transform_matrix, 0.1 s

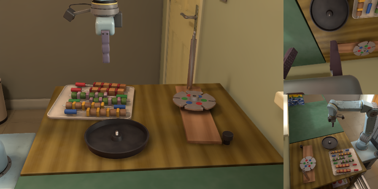R 466 -62 281, 0 0 -100, 0 100 0, 72. Base. Camera 471 -845 510, 11 90 -42, 99 -11 2
matrix: -1.000 0.000 0.000 0.466 0.000 1.000 0.000 -0.062 0.000 0.000 -1.000 0.281; gripper: 0.072
base: 0.000 0.000 0.000

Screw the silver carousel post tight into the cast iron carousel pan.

matrix: -1.000 0.000 0.000 0.466 0.000 1.000 0.000 -0.063 0.000 0.000 -1.000 0.281
base: 0.001 0.049 -0.002
